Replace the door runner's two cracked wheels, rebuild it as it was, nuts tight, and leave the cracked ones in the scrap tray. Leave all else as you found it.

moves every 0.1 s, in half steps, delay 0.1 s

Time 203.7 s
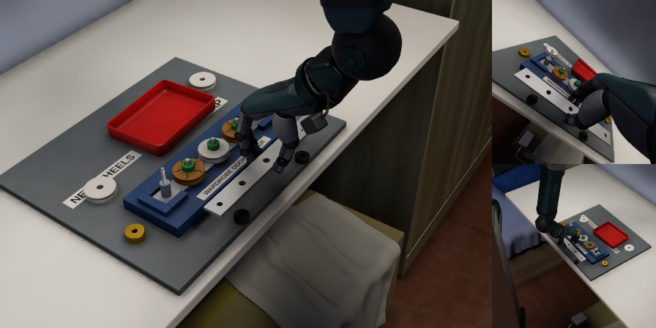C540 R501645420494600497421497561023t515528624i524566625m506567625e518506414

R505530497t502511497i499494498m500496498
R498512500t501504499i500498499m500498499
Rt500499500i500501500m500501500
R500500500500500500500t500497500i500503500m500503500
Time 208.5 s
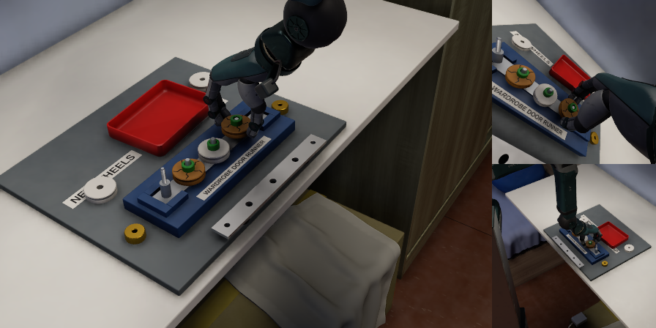C540 R490643443498600502422497562039t515520624i524574625m507575625e523503421

R500474500500500500500
R500478500
R500488500
hold
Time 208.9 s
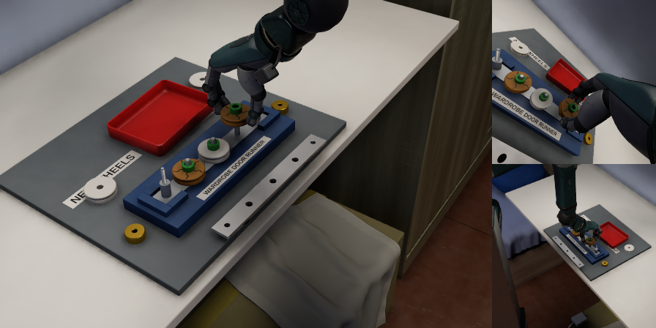C540 R490639443497600502422497562039t515520624i524574625m507575625e523500421

hold
R485490508
R466480515500498500500
R444484524
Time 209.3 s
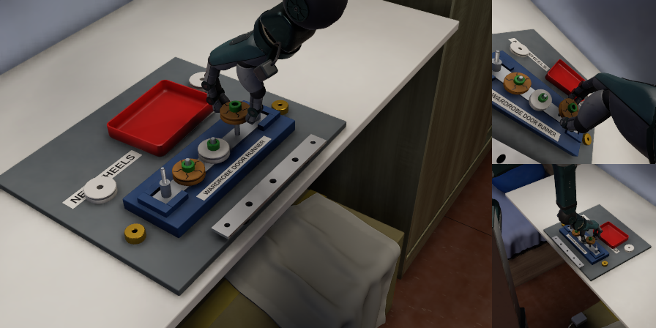C540 R489638443498600502422497562039t515520624i524574625m507575625e524499420

R427496532500496500500
R416512539500496500500
R412524538500496500500
R416536535500496502500
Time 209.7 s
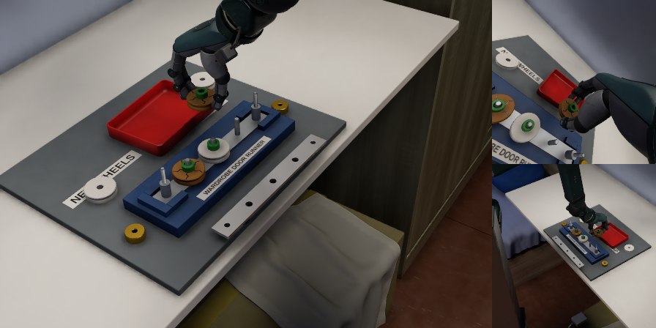C540 R473637451498600502420497560039t515520624i524574625m507575625e521504419

R427544530
R448548523502498502500
R468548516
R485540506
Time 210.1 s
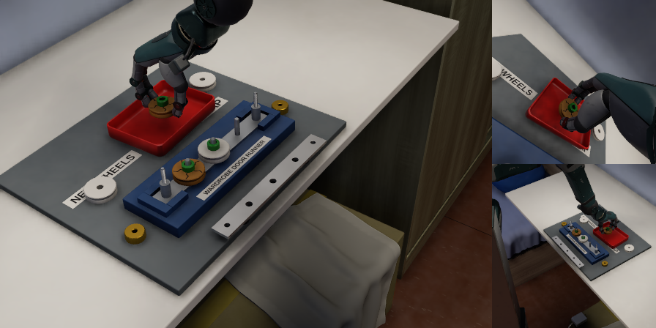C540 R460645456497600502419497559039t515520624i524574625m507575625e519515418

R496530501500500500500t501508499i499496499m500496499
Rt500503500i500499500m500499500
Rt500499500i500501500m500501500
Rt500497500i500503500m500503500
